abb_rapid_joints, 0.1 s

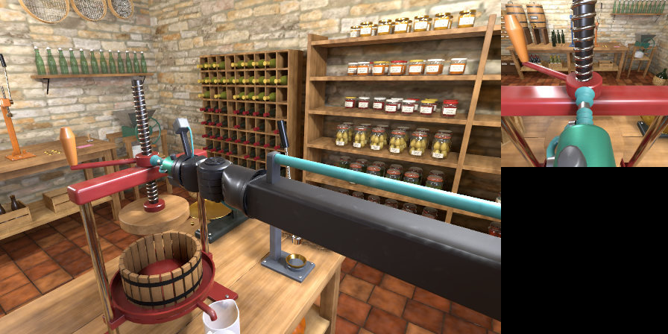R joints -42 91 297 302 87 -3 79, 994 853 1219, 71 70 2, 68 -69 24, 0. Torso joints 688. Camera 355 717 1403, 94 -12 -32, -13 -99 -2
MoveAbsJ [-41.7,91.4,297.5,302.4,87.4,-3.0,78.9], vmax, fine, tool0;
g_MoveTo 0.0;
Set_torso [688.2];

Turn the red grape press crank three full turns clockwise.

MoveAbsJ [-43.9,91.4,299.7,304.5,91.3,8.8,75.2], vmax, fine, tool0;
